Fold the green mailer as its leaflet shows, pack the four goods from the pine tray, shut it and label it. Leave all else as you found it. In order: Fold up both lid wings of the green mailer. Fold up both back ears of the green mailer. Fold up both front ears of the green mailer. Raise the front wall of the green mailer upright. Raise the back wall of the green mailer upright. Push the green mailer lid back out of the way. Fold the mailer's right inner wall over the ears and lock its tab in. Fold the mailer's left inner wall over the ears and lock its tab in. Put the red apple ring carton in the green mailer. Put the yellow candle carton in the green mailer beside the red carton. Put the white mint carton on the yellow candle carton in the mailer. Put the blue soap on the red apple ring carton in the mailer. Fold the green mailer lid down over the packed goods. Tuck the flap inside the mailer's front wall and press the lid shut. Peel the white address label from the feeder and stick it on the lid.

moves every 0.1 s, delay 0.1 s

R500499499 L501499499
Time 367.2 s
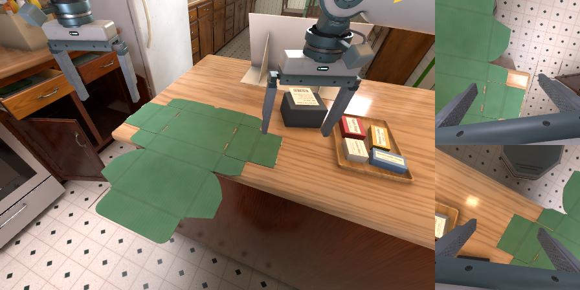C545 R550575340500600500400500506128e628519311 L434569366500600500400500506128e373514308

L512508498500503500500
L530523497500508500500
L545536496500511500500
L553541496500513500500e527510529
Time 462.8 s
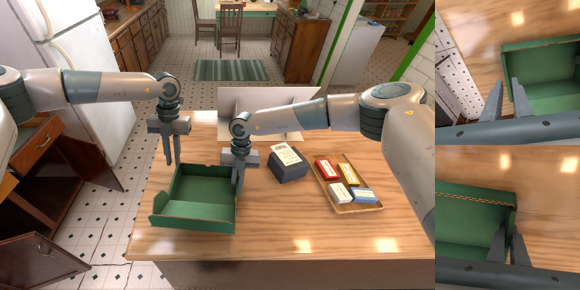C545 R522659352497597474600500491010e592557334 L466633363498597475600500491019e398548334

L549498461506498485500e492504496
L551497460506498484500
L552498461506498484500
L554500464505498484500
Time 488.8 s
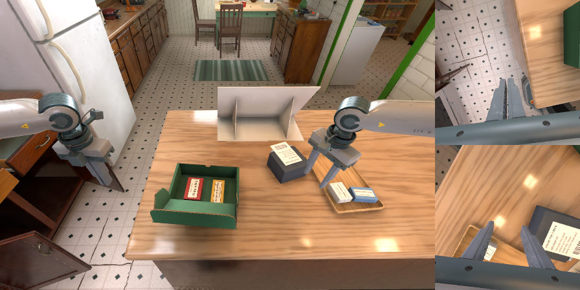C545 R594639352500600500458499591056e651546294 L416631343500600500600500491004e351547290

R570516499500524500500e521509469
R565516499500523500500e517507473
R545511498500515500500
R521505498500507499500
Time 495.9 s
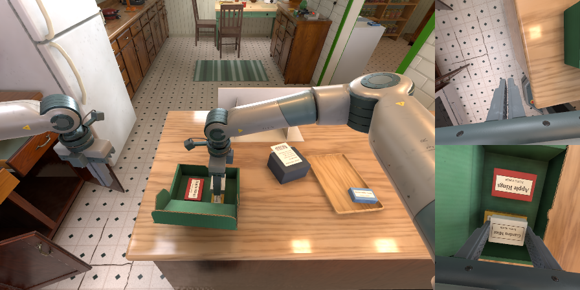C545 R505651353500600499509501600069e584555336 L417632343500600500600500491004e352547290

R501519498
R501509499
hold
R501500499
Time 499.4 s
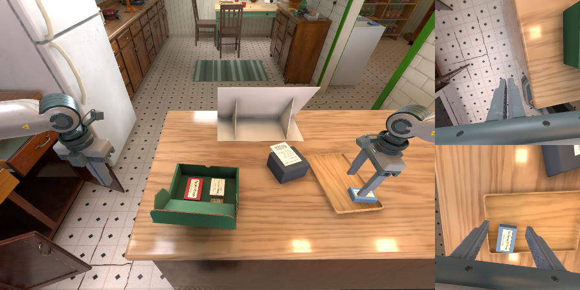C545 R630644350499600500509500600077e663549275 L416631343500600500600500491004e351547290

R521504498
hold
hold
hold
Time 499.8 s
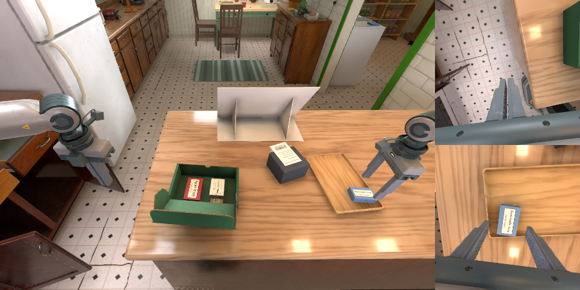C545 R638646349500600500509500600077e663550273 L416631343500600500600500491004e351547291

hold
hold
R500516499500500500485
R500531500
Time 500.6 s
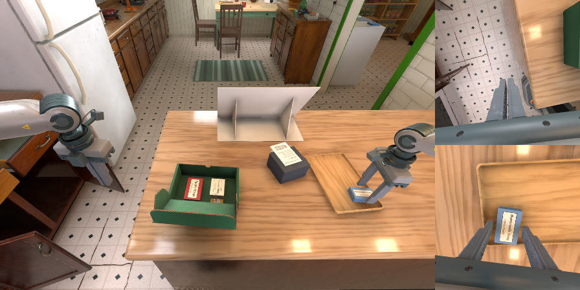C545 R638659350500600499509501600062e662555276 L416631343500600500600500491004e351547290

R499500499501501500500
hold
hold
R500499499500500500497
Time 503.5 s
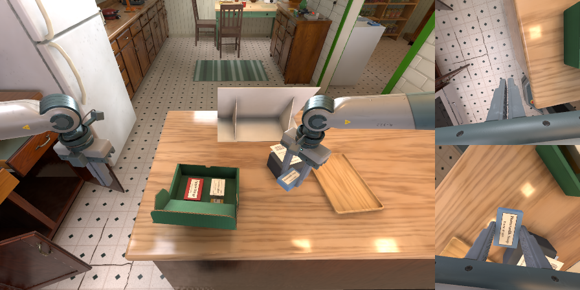C545 R560637352500600500435500576049e629543316 L416632343500600500600500491004e352548290

R427498501500479501500e442501537
R426498500500479501500
R427499500500479500500
R427499500501479500500
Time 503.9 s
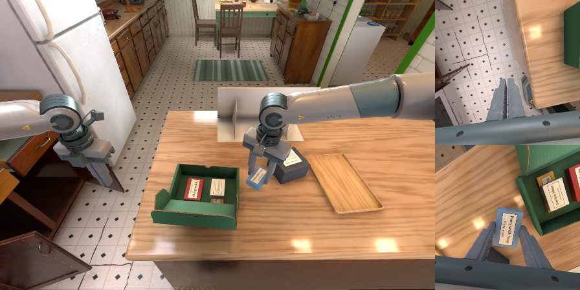C545 R533636352500600499417501555049e607543329 L416632343500600500600500491004e352547290

R427499501501479501500
R427501501501479501500
R428502501500479501500e432507514
R428505500500478501500
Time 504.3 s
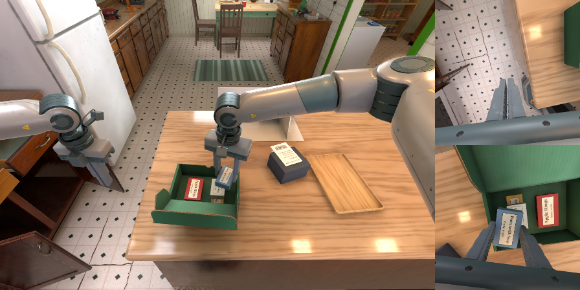C545 R505637353500600500405500531049e582546337 L417631343500600500600500491004e352548290

R432506501501480501500
R454505500501486501500
R479502499
hold
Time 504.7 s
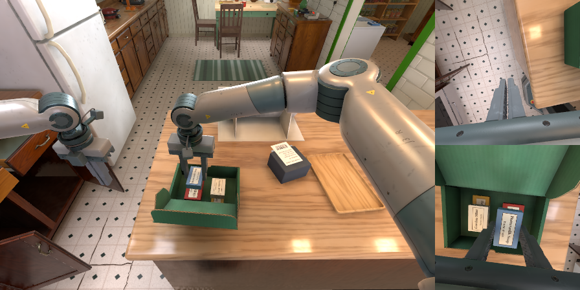C545 R484638353500600500400500509049e565548338 L417631343500600500600500491004e353547290

hold
hold
hold
hold
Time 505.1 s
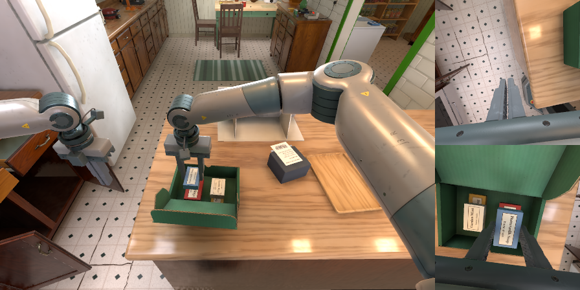C545 R483638353500600500400500509049e564548338 L417631343500600500600500491004e352547290

R500512499
R501525499
R502533498
R502531499500500499500
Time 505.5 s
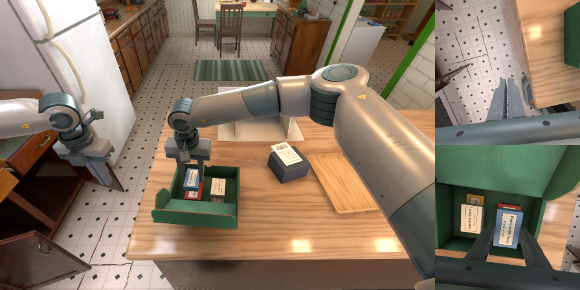C545 R483644354500600500400500509049e564553338 L417631343500600500600500491004e352547290

R502524499
R501517498
R501508499
hold
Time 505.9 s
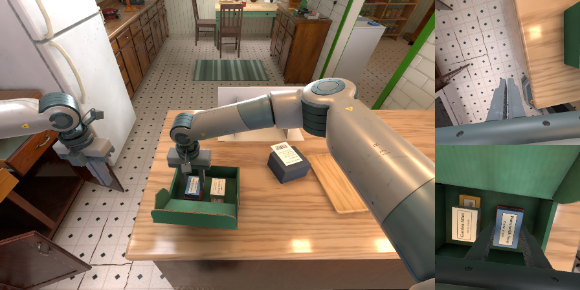C545 R483653353501600500400501509049e562558338 L417631343500600500600500491004e352547290

hold
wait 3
R502499499
hold
hold
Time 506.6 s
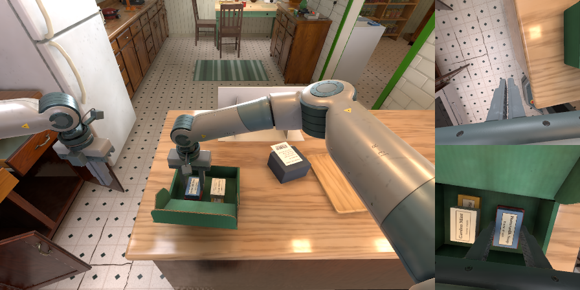C545 R484653354500600500400500509049e563558338 L417631343500600500600500491004e352547290

R502499499
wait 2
R501500499500500500512 L501499499500500500540
L501499499500500500540
L501499499500500500540
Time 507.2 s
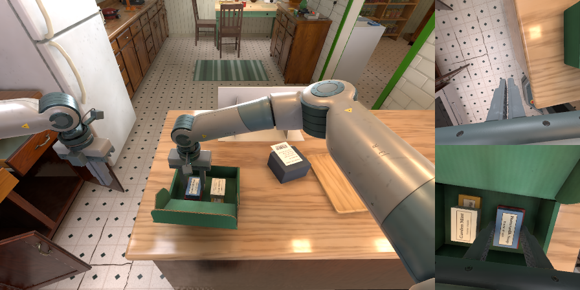C545 R484654354500600500400500509061e563558338 L417631343500600500600500491025e352547290

L501499499500500500535
hold
hold
R501494499 L503498502e505496507
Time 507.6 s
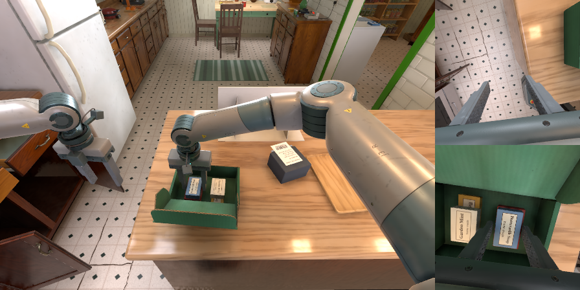C545 R484654354500600500400500509061e563558338 L417631343500600500600500491075e352547290

R501472498 L513496519498500501500
R502448495500503500500 L524495539496500501500
R504433486500513500500e509455500 L534494551494500501500
R505432475500523500500e509453498 L538495553493500501500
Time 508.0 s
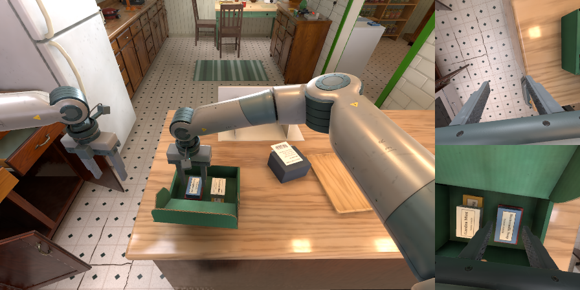C545 R484642353500600500401500511061e566548338 L422630352499600497600500491075e362544304

R505433466500530500500e509452496 L543494550494500501500
R506435461500533500500e509453493 L546496545494500500500
R505434461500534500500 L551495541494499500500
R506436460499534500500 L555498536494499501500
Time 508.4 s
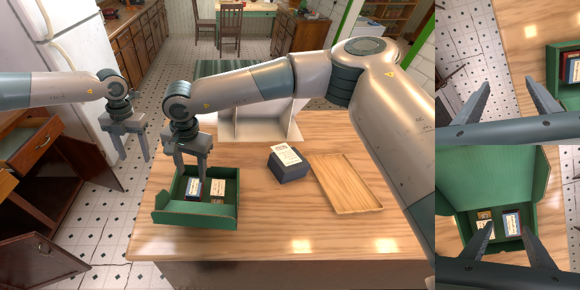C545 R485618341500600501412500547061e569530335 L437629371499599487600500491075e381544323

R507440457499535500500 L559502529494500501500
R508447452499535500500 L562507523495500501500
R508459444499535500500e501455484 L563513516495500500500
R509471438499536500500 L563518509494500501500
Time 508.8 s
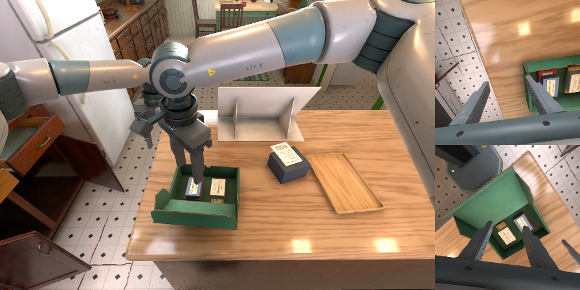C545 R487597325500600501440499580061e571512330 L459630382498598478600500492075e405547337

R509490433499536500500 L562524502494500501500
R510508433499536500500 L561528497494500500500
R509528441499536500500 L559531494494500500500
R507540452499534500500 L555530493495500500500
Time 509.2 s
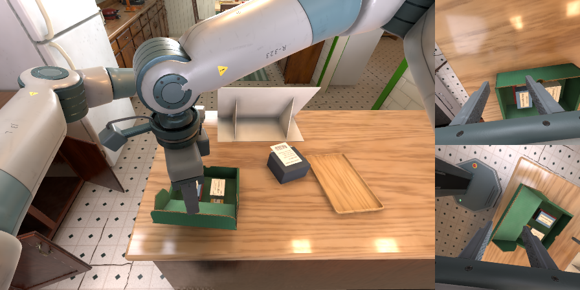C545 R491595302500600501482499598061e566502325 L481640383497595470600500492075e428557344

R505532469499523500500 L538521494497500500500
R503516485
L504501498
hold
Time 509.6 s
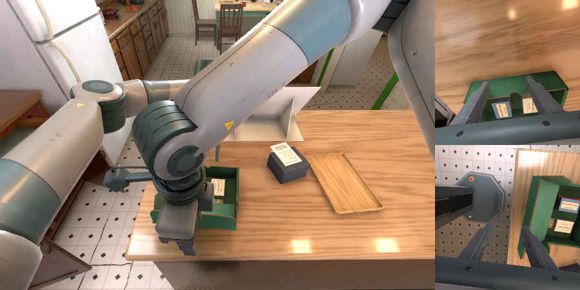C545 R492605292500600501508499600061e560502325 L493647382497594465600500492075e438561345

hold
hold
hold
R501499498500500500484 L500499499
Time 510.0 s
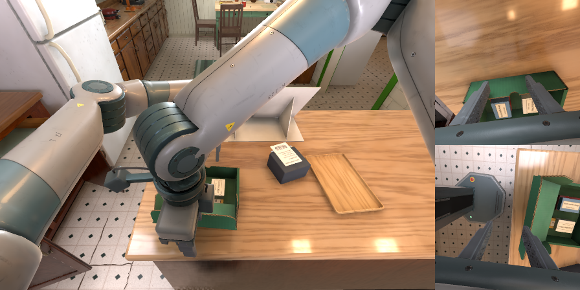C545 R492605292500600500508500600061e561502326 L494647382497594466600500492075e438561345

R500499498
hold
hold
R501509499e500505503 L500503495
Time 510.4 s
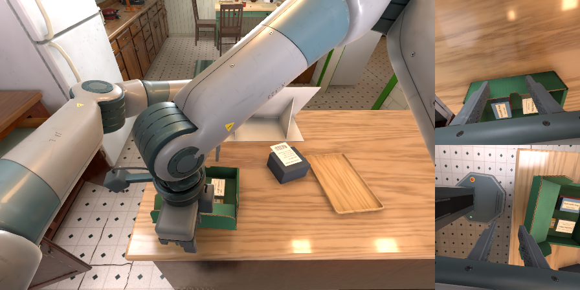C545 R492605292501600500508500600045e560502326 L493647382497594466600500492075e438561345

R501526500e495516508 L499510488
R500541500500500501500e490526512 L498513484
R499547500e488532514 L498509485
R499548501e487533513 L500504489
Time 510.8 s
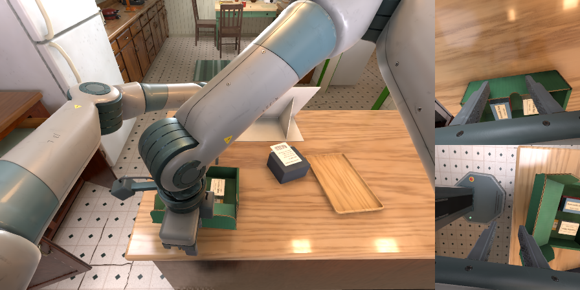C545 R492615293500600500508500600045e556510329 L493651378497594466600500492075e435563345

R500548500
R501531505
R502501513
R503477524503501500500
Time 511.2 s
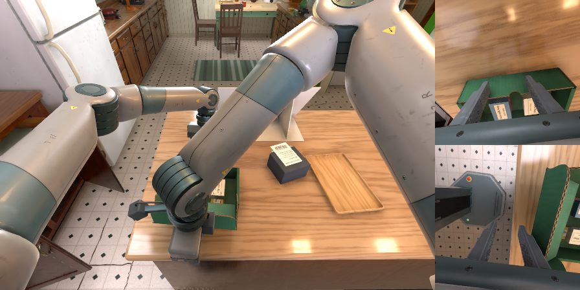C545 R492630294500600500508500600045e554518332 L493651376497594466600500492075e434563344

R504470532507501500500
R505474537511500500500
R505481541514500499500e507477491
R505489543515500498500e501481492
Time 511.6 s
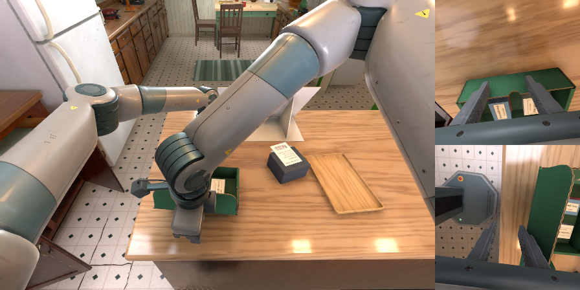C545 R493620306500600509509491599045e560509329 L493651376497594466600500492075e434563344

R504496545515500498500e498489495
R504504544516500499500e494498498
R505512543517500499500
R504521539519500498500
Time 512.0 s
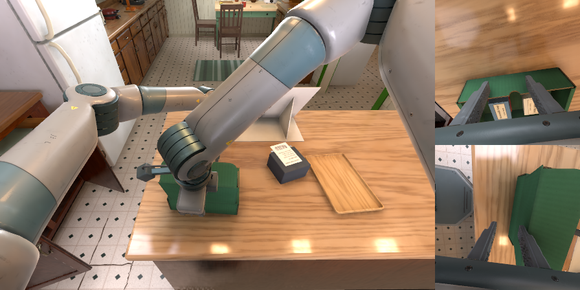C545 R494620323502596528508472596045e558507328 L493651376497594466600500492075e434563344

R504529534519500498500
R503535526520500498500e470538511
R502539519520500499500e475557516
R501536510517500499500e482564516 L501492508503500500500
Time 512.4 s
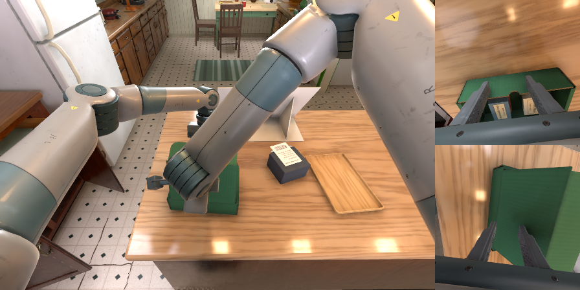C545 R496631336505586550507450586046e548519331 L493651376497594466600500492075e434563345

R500528503513500500500e488555512 L503478525509500500500
R501519498509500500500e492540507 L504463535512500500500
R500515496507500499500e492534504 L504451534512500499500
R500513496505500499500e497529504 L503446519
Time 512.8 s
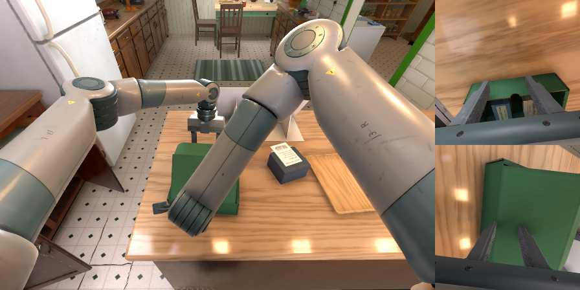C545 R496641337505577563507437577046e543536334 L494643385497597476600501492075e435555345

R500511498503500500500e502526503 L501443501502500500500
R501508499502500500500e505519503 L499454479495500501500
L497473457488500501500
L497489455487500501500
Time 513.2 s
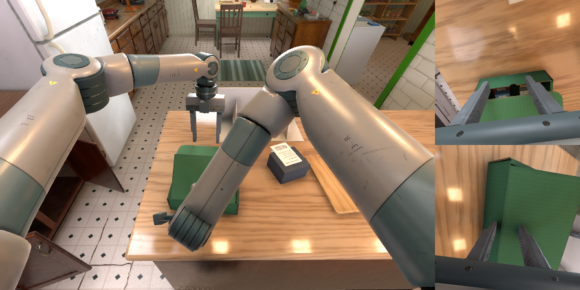C545 R495644337505574567507433574046e543543335 L494624384498597476600500492075e431546345

L497497471491500501500
hold
hold
hold
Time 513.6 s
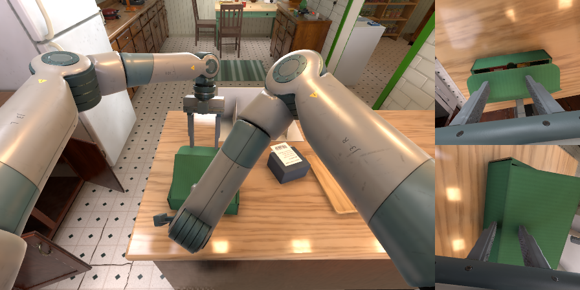C545 R496644337506574567507432573046e543544335 L493623375497594467600500492075e429546344

hold
hold
hold
L501500498
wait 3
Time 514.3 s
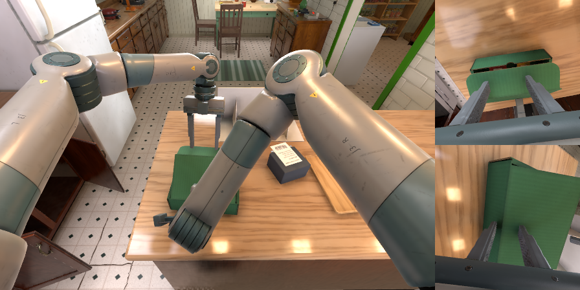C545 R496644337505574567507432573046e543544335 L493623375497594467600500492075e429546344

R501500500e508503502 L501507501
R501499501e512506503 L501516504499500500500
Re515509504 L501523504
Re513511503 L501525503
L500523496
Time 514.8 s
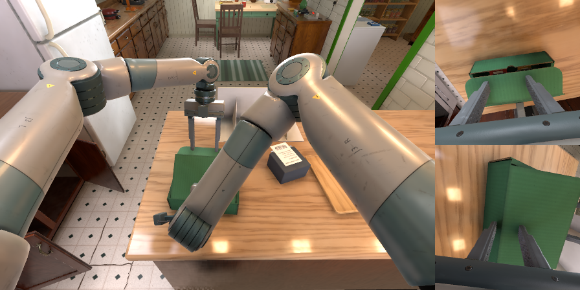C545 R496644338506574567507433574045e546546336 L493629376497594466600500492075e432551345

L500521489
L499516485501500500500
R500500499 L499513485
R501501500 L499512487
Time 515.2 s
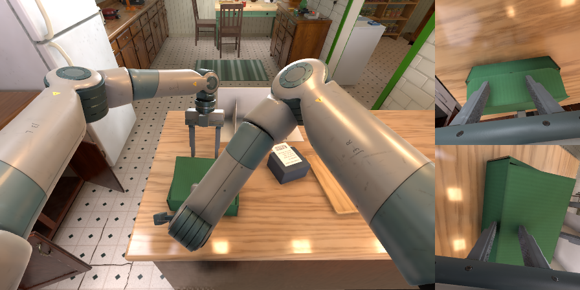C545 R495645337505575566507433574046e546548336 L493637373497594466600500492075e429554344

R501503500 L500513490
R501504500 L500511495
R501506500 L501509499
R501507500 L501507502
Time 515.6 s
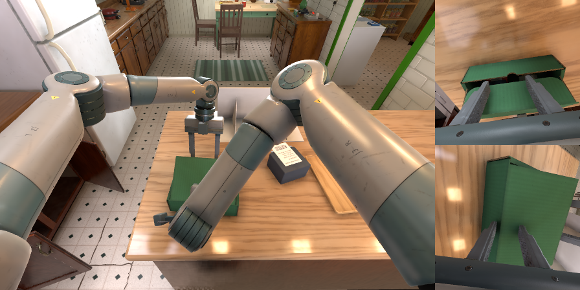C545 R495645337505574567507433574046e546549336 L492641371497594466600500492075e429557344

R501508500 L501506503
R501507500
L501501500
hold
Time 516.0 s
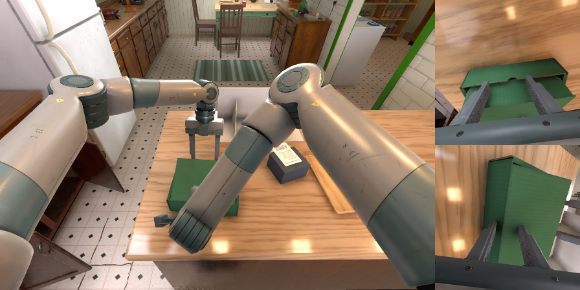C545 R495647337505574567506433574046e546550336 L492644373497594466600500492075e430558344

hold
R501505498 L501496504
R501508496 L502493507500500500500
R501511496 L501488497502500500500
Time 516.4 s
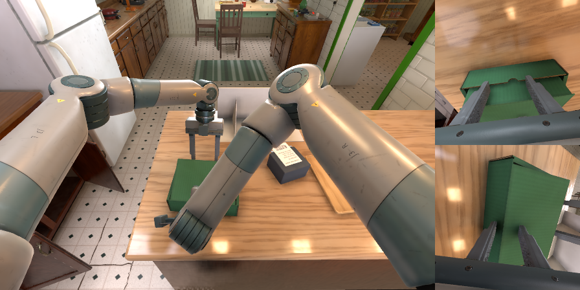C545 R495647337505574567507432573046e545551336 L493643374497594466600500492075e431558345

R501512496 L499485483504500500500e484484498
R501508496 L498492473507500500500
L498502471508500499500
L499512479506500499500
